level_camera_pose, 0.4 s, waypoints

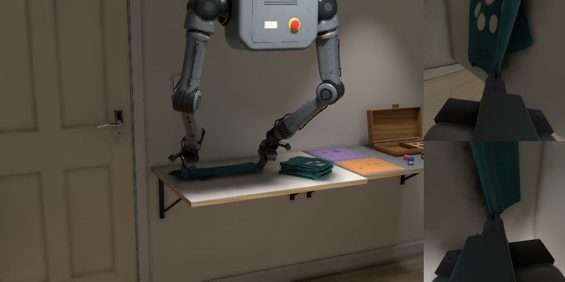R 240 681 2601, -23 79 57, -29 -62 73, 4. L -132 680 2452, -23 78 58, 30 62 -73, 4. Base. Camera 726, 0 21 98, 100 1 0
R560670900477579557471438573004 L467670863477578558530562427004 B500500500

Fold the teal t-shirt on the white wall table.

R562674895476577560471436571003 L469674858476577559529564429001
